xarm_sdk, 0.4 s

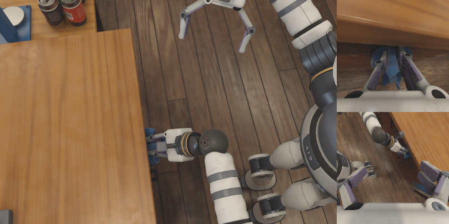R 343 -218 1158, 27 50 -82, 90 -43 3, 120. L 512 -95 868, 65 -29 -70, -7 -94 32, 22. Camera 502 186 1769, -6 -39 -92, -99 15 0
right.set_servo_cartesian([343.1, -218.1, 1157.9, 177.9, -34.5, 65.8])
right.set_gripper_position(850)
left.set_servo_cartesian([512.0, -94.6, 867.7, 155.2, -39.7, 12.1])
left.set_gripper_position(154)

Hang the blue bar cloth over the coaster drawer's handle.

right.set_servo_cartesian([343.7, -218.0, 1158.3, 177.9, -34.5, 65.8])
left.set_servo_cartesian([513.5, -97.9, 863.7, 154.3, -46.9, 12.2])
left.set_gripper_position(95)
